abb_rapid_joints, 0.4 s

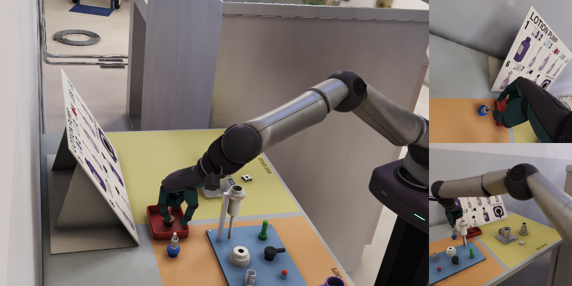R joints 18 61 41 43 -70 67 68, 784 -120 97, 0 0 -100, 64 -77 0, 10, tips 15 29 124, 15 65 126, 7 43 74, -10 40 66, -22 39 60. Torso joints 619. Base. Camera 1341 668 821, -55 -68 -48, -81 57 11
MoveAbsJ [18.1,61.5,41.0,43.0,-69.5,66.7,67.6], vmax, fine, tool0;
g_MoveTo 9.6;
Set_thumb [14.8,29.5,124.2];
Set_index [15.3,64.9,125.6];
Set_middle [6.6,43.3,74.0];
Set_ring [-9.6,40.0,65.9];
Set_little [-21.5,39.4,59.7];
Set_torso [618.9];
Set_base [0.0,0.0,0.0];

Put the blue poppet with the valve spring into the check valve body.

MoveAbsJ [17.3,62.0,40.9,42.8,-69.6,66.0,67.4], vmax, fine, tool0;
Set_thumb [14.8,29.2,124.3];
Set_index [15.3,63.7,125.6];
Set_middle [6.6,43.4,74.2];
Set_ring [-9.6,40.4,65.7];
Set_little [-21.4,39.4,59.8];
Set_base [0.0,-0.1,0.0];
